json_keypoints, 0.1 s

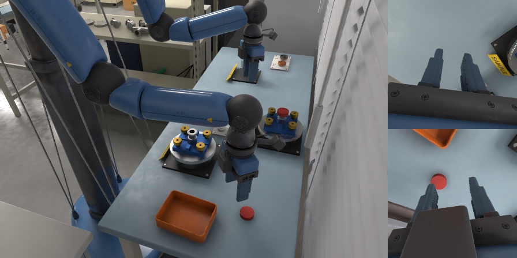R 560 -192 80, -1 0 -100, -65 76 0, 54. L 479 287 129, 1 0 -100, 64 -77 0, 31. Base. Camera 654 -668 643, -31 72 -62, 93 36 -4
{"right": {"points": [561.1, -191.8, 199.5, 584.2, -220.5, 79.5, 536.3, -164.3, 79.6]}, "left": {"points": [478.5, 287.1, 249.5, 495.5, 267.2, 129.6, 462.7, 306.7, 129.4]}, "base": [0.0, 0.0, 0.000]}

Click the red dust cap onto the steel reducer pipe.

{"right": {"points": [586.8, -205.4, 181.2, 611.2, -233.0, 61.3, 562.6, -177.5, 61.2]}, "left": {"points": [478.8, 287.1, 249.3, 495.7, 267.2, 129.4, 462.9, 306.7, 129.2]}}
